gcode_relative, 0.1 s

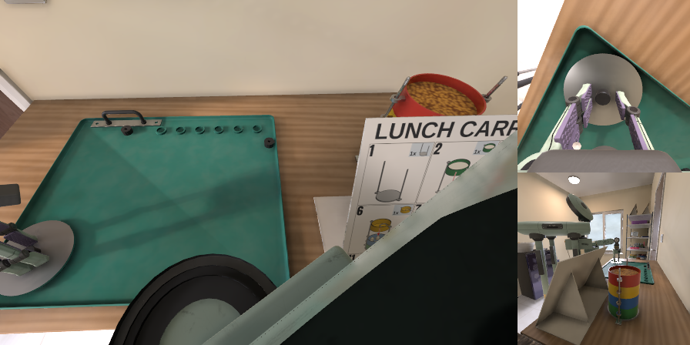R 538 246 34, 0 0 -100, 100 5 0, 40. Base. Head -33 55. Camera 217 -39 437, 48 -31 -82, -54 -84 0

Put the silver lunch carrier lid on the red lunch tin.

G91 G1 X-0.1 Y-0.2 Z-0.4 A0.0 B0.0 C0.0 S15.8
